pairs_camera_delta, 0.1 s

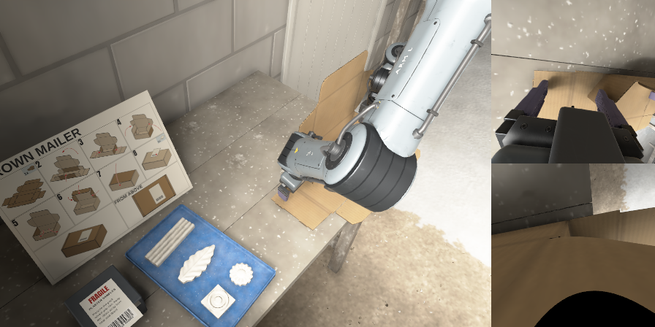R 395 -92 1228, -3 67 74, 69 -52 50, 7. L 141 55 1049, 4 34 94, 70 -69 22, 94. Base. Camera 1630, 3 -67 -74

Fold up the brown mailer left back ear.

R: position x=+0 y=+4 z=+6 rotation rx=+0.1 ry=+0.1 rz=-0.1 grip=-7 | L: position x=+40 y=-11 z=+5 rotation rx=-2.7 ry=-7.0 rz=+4.2 | base forward=+0 left=+0 turn_left=+0.0
